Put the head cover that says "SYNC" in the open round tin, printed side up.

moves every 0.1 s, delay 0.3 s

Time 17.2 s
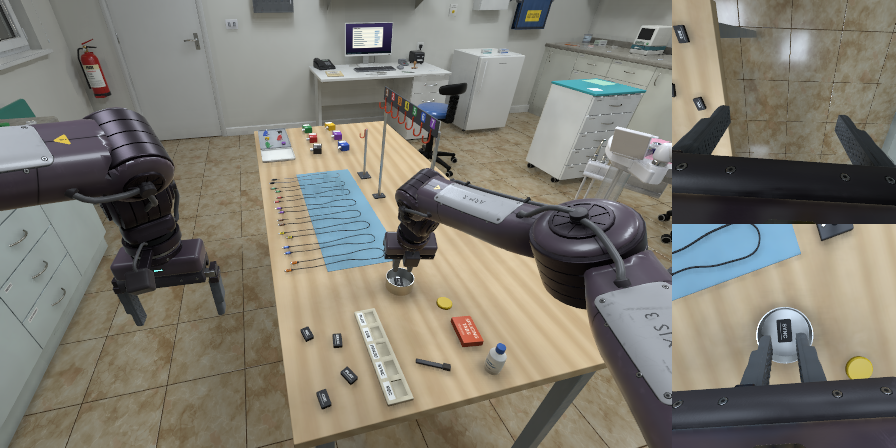C535 R539640405500594533600500501026e568552314 L438607337500600500402500480110e405520271

R501484488
R500492494
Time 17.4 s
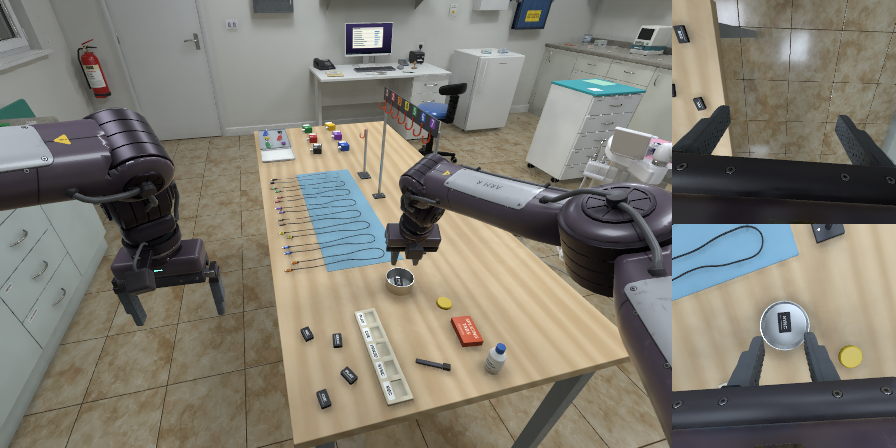C535 R539633402500594533600500501055e572548313 L438607337500600500402500480110e405520271

hold
R499500498
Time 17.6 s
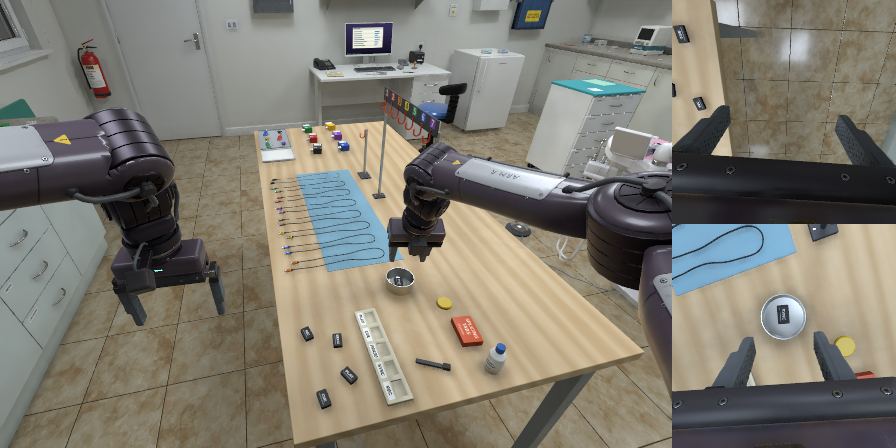C535 R539628399499594533600500501060e575545312 L438607337500600500402500480110e405520271

R500500498
hold
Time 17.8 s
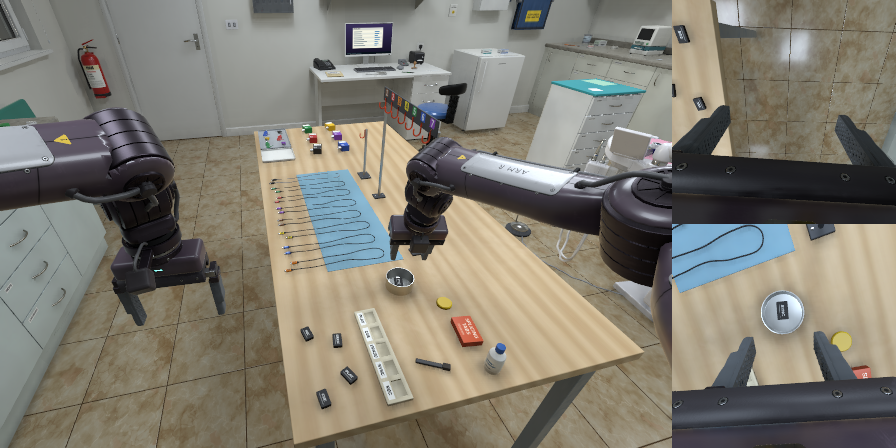C535 R540627399500595533600500501060e575545312 L438607337500600500402500480110e405520271

hold
hold
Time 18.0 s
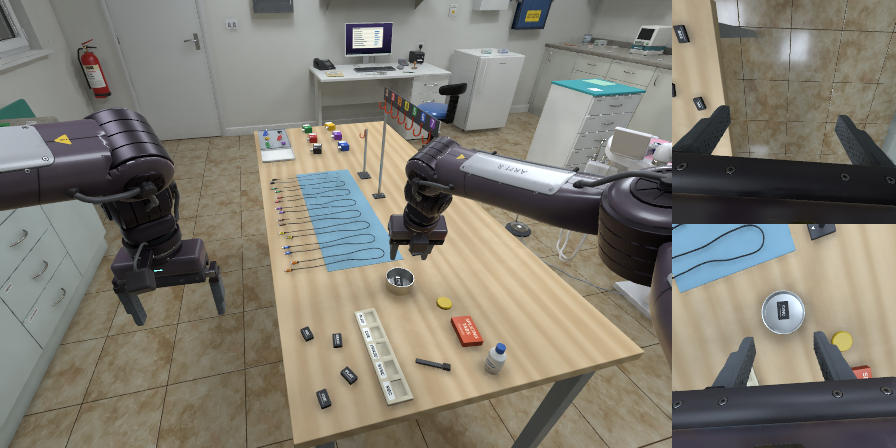C535 R540628398500595532600500501060e575545311 L438607337500600500402500480110e405520271

hold
hold
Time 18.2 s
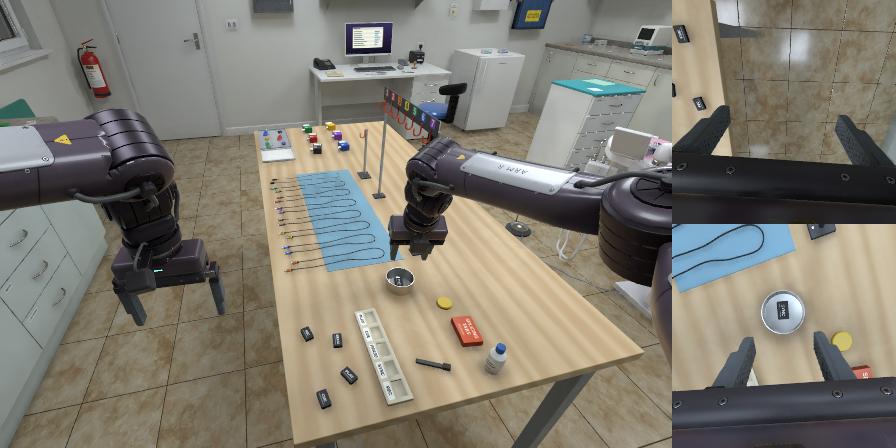C535 R540628398500595532600500501060e575545312 L438607337500600500402500480110e405520271

hold
hold
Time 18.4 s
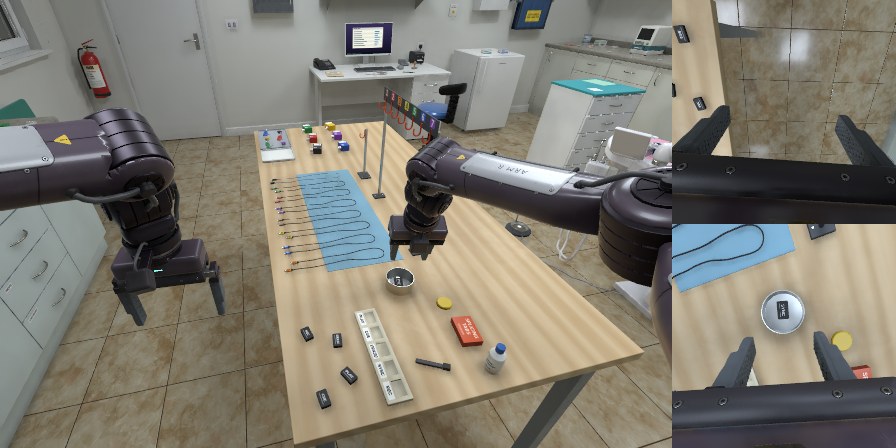C535 R540628398500595532600500501060e575545312 L438607337500600500402500480110e405520271

hold
hold
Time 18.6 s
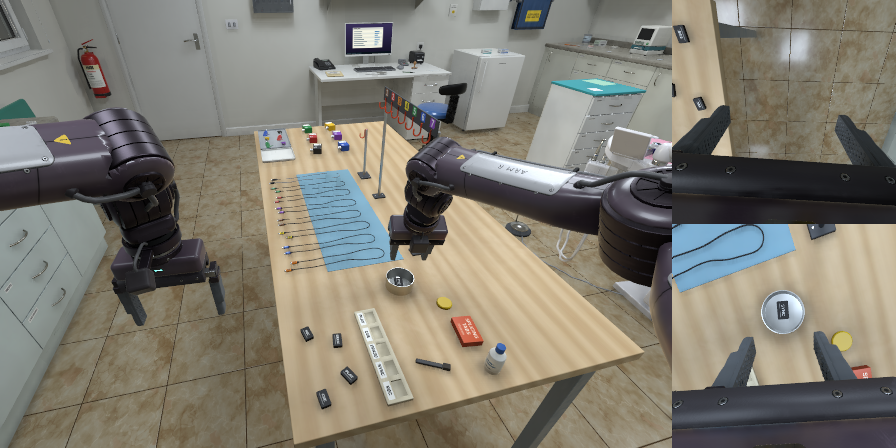C535 R540628398500595532600500501060e575545312 L438607337500600500402500480110e405520271

hold
hold
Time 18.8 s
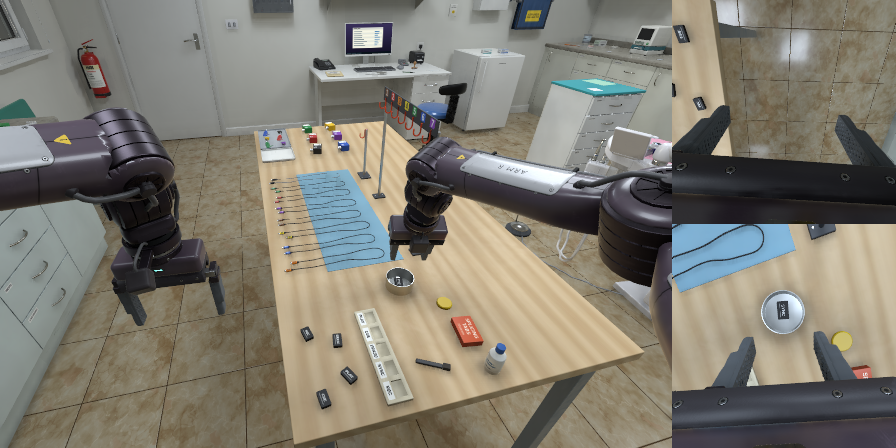C535 R540628398500595532600500501060e575545312 L438607337500600500402500480110e405520271

done
